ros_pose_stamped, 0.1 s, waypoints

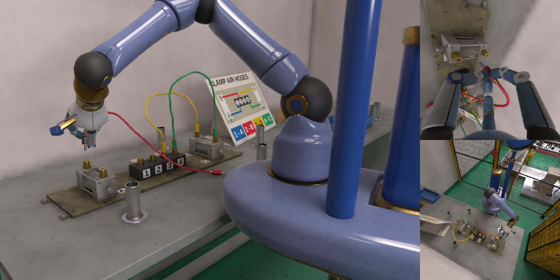R 564 207 188, 62 -33 -71, 63 -33 70, 6, tips 0 -9 141, 10 3 143, -13 3 143. Base. Camera -154 749 428, 51 -81 -29, -85 -53 -1
pose: {position: {x: 0.5642, y: 0.2069, z: 0.1881}, orientation: {x: 0.791, y: 0.480, z: 0.197, w: 0.325}}
gripper: {position: 0.0061}
thumb: {thumb_x: 0.0000, thumb_y: -0.0089, thumb_z: 0.1410}
index: {index_x: 0.0102, index_y: 0.0034, index_z: 0.1427}
middle: {middle_x: -0.0132, middle_y: 0.0028, middle_z: 0.1427}
base: {forward: 0.0000, left: 0.0000, turn_left: 0.000}

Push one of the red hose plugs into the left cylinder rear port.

pose: {position: {x: 0.6137, y: 0.1698, z: 0.1618}, orientation: {x: 0.789, y: 0.481, z: 0.197, w: 0.327}}
gripper: {position: 0.0000}
thumb: {thumb_x: 0.0000, thumb_y: -0.0084, thumb_z: 0.1408}
index: {index_x: 0.0013, index_y: 0.0004, index_z: 0.1375}
middle: {middle_x: -0.0027, middle_y: 0.0017, middle_z: 0.1378}
base: {forward: -0.0007, left: -0.0003, turn_left: 0.000}
